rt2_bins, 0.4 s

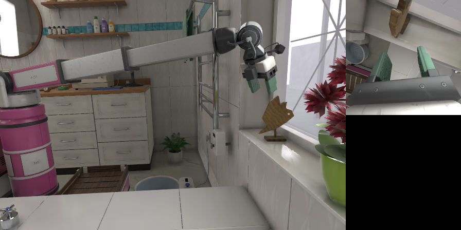R 1062 -432 870, 36 21 -91, 50 -87 0, 54. Camera 743 -1156 943, 1 98 -20, 100 -2 -4

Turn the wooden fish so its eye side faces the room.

0 150 142 127 127 130 80 109
